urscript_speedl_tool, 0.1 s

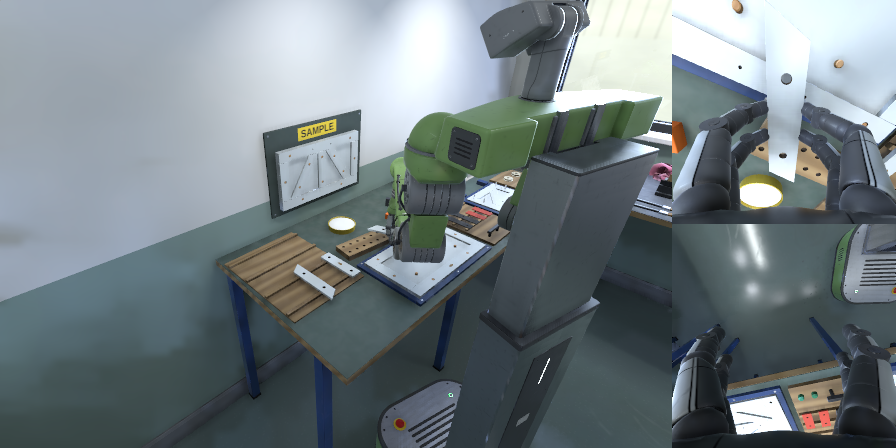R 877 680 1154, 0 100 0, -88 0 -47, 126, tips 18 -74 147, 18 74 147, -18 74 147, -18 -74 147. L 226 739 1182, -1 100 1, -39 0 -92, 33, tips 18 25 146, 18 -24 146, -18 -24 146, -18 25 146. Base. Camera 809, 0 51 86, 100 0 0

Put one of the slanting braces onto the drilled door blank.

speedl(in_tool([0.000, 0.000, 0.000, 0.00, 0.00, 0.00]), a=5) # right
rq_move(0) # right
set_thumb([0.000, 0.000, 0.000]) # right
set_index([0.000, 0.000, 0.000]) # right
set_middle([0.000, 0.000, 0.000]) # right
set_ring([0.000, 0.000, 0.000]) # right
speedl(in_tool([0.217, -0.071, 0.003, 0.00, 0.02, -0.27]), a=5) # left
rq_move(219) # left
set_thumb([0.000, 0.000, 0.000]) # left
set_index([0.000, 0.000, 0.000]) # left
set_middle([0.000, 0.000, 0.000]) # left
set_ring([0.000, 0.000, 0.000]) # left
set_base([0.000, 0.000, 0.00])
